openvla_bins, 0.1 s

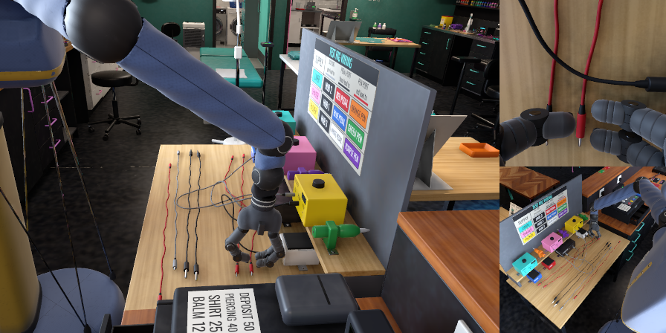R 7 255 1060, -14 89 43, 99 10 11, 14, tips 0 -18 157, 15 17 160, -15 18 159. Base. Camera 1501, 5 -90 -43

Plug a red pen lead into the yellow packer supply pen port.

127 132 129 128 128 128 28 128 128 128 128 128 128 128 128 128 128 128 128
